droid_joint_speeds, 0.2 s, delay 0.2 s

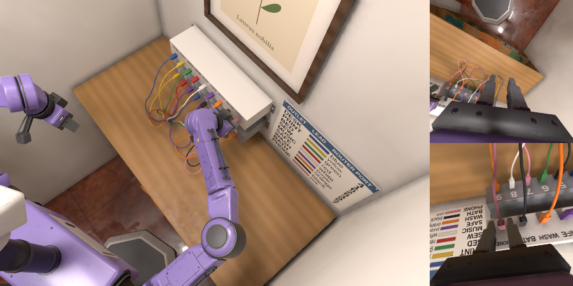R joints 115 24 68 78 52 84 -129, 694 -149 247, 61 -20 -77, 31 95 0, 26. L joints 141 55 90 112 3 -144 121, 355 200 422, 17 0 -99, 0 100 0, 27. Torso joints 726. Base. Camera 227 -364 1220, 35 21 -91, 54 -84 1

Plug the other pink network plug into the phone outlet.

[0.16, 0.04, 0.01, 0.16, 0.04, 0.14, -0.01, 0.72, 0.00, 0.00, 0.00, 0.00, 0.00, 0.00, 0.00, 0.71, 0.000, 0.000, 0.000, 0.00]
